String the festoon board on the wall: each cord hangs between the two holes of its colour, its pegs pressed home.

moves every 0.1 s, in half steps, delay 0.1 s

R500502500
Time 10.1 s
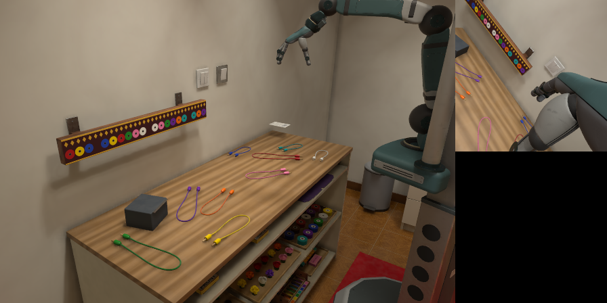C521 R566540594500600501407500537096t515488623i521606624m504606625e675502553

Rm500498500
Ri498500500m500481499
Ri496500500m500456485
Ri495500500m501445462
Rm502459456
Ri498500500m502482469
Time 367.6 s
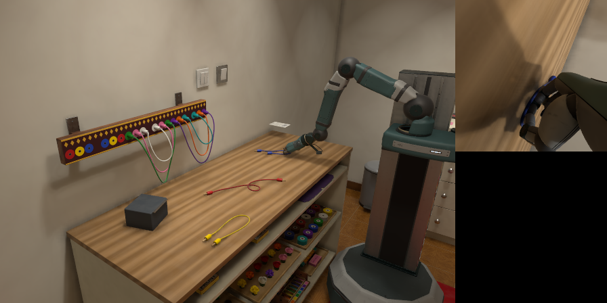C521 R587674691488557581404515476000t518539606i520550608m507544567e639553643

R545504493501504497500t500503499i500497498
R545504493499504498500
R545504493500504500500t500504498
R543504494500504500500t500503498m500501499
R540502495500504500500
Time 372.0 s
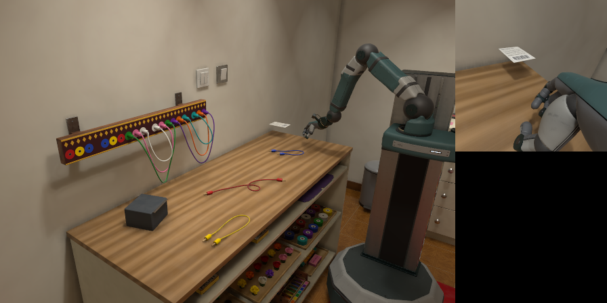C521 R611660714444583503503499600015t517525607i517568608m506544574e662539654

R500470500e500466500
R500460500e502456499
R500452500e504448494
R500452500e504448494
R500456500e503452497
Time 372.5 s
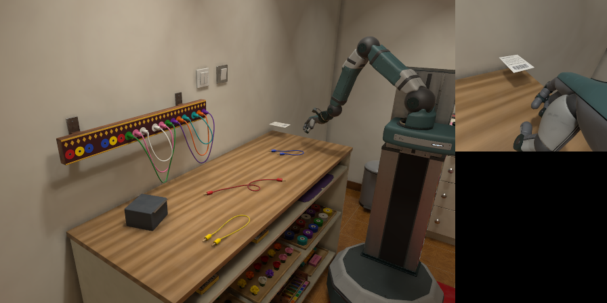C521 R611651714444583503503498600015t517525607i517568608m506544574e662530653

R500460500e501456497
R500462500e501456497
R500464500e500458500
R500462500e500456500
R500458500e501452497
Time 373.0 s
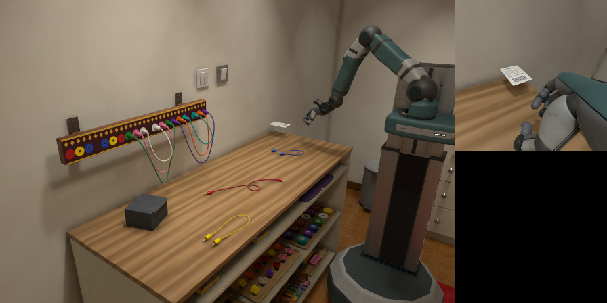C521 R611639714444583503503498600015t517525607i517568608m506544574e663519653

R500460500e501454497
R499462498e502458499
R500462500e502458499
R500462500e502458499
R500468500e498462501
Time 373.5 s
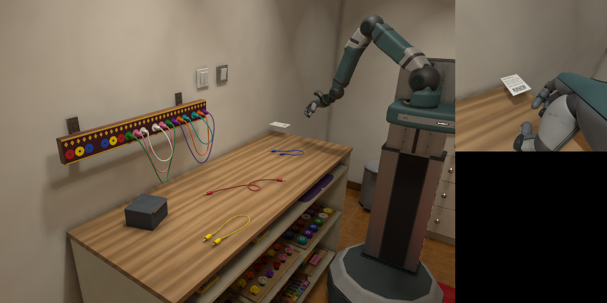C521 R611628714444583503503498600015t517525607i517568608m506544574e663507653

R500480500e497472503
Re497486503
hold
hold
hold
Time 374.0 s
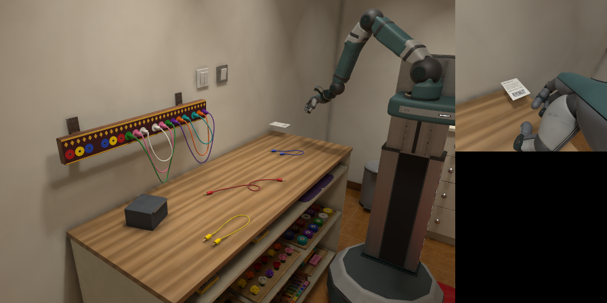C521 R611623714444583503503499600015t517525607i517568608m506544574e662502654

hold
R500500500 B501500500
B508500500
B521500500
B536500499
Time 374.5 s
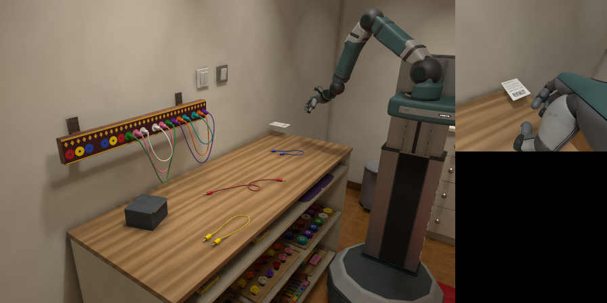C521 R610623713444583503503499600015t517526607i517568608m506544574e661502653

B548500498
B556500498
B560500499
B559500499
B553500499
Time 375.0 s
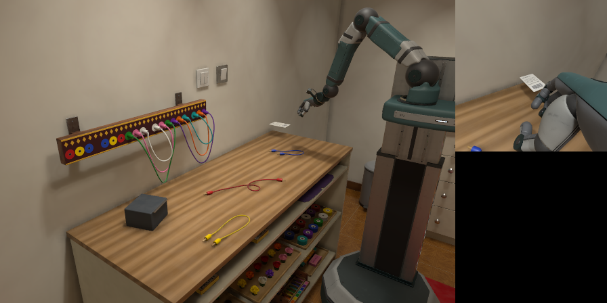C521 R595623693444583503503499600015t517525607i517568608m506544574e646502633

B544500499
B531500500
B517500500
hold
hold
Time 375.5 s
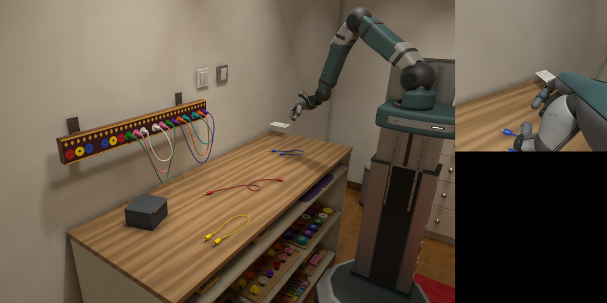C521 R582623676444583503504498600015t517525607i517568608m506544574e634502616

hold
hold
hold
hold
hold
